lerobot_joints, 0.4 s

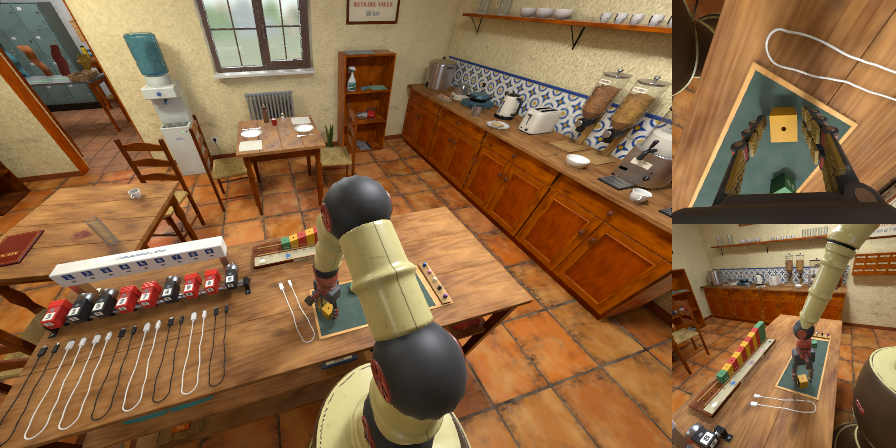R joints 17 7 47 106 1 21 62, 428 -120 48, -1 1 -100, 99 17 -1, 58. Torso joints 250. Base. Camera 42 139 947, 58 -45 -68, -61 -79 0
{"j1.pos": 17.2, "j2.pos": 6.7, "j3.pos": 47.4, "j4.pos": 105.6, "j5.pos": 1.0, "j6.pos": 20.6, "j7.pos": 62.1, "grip.pos": 44, "t1.pos": 249.6, "forward.pos": 0.0, "left.pos": 0.0, "turn_left.pos": 0.0}

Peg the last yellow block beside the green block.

{"j1.pos": 17.2, "j2.pos": 6.6, "j3.pos": 47.4, "j4.pos": 105.7, "j5.pos": 0.9, "j6.pos": 20.6, "j7.pos": 62.2, "grip.pos": 14, "t1.pos": 249.6, "forward.pos": 0.1, "left.pos": 0.1, "turn_left.pos": 0.0}
